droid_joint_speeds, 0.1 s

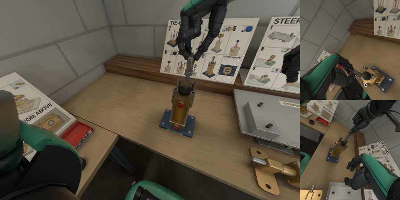R joints 110 66 -69 108 119 -83 -21, 441 -183 1121, 1 0 -100, 34 94 1, 26, tips 14 26 124, 24 67 125, 6 67 125, -10 40 66, -21 39 59. L joints 157 4 -122 81 127 -112 122, 442 48 1149, -17 2 -99, -31 -95 3, 7, tips 15 -36 124, 23 -58 125, 6 -58 125, -10 -43 56, -22 -41 51. Torso joints 206. Base. Head 24 36. Camera 154 36 1256, 63 33 -71, 40 -91 -7

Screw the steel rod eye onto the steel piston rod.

[0.00, -0.01, 0.00, 0.00, 0.00, 0.00, 0.01, 0.73, 0.000, 0.000, 0.000, 0.000, 0.000, 0.000, 0.000, 0.000, 0.000, 0.000, 0.000, 0.000, 0.000, 0.000, 0.000, -0.02, 0.02, 0.00, 0.07, -0.01, 0.05, 0.05, 1.00, 0.000, 0.000, 0.000, 0.000, 0.000, 0.000, 0.000, 0.000, 0.000, 0.000, 0.000, 0.000, 0.000, 0.000, 0.000, 0.000, 0.000, 0.000, 0.00, 0.00, 0.00]
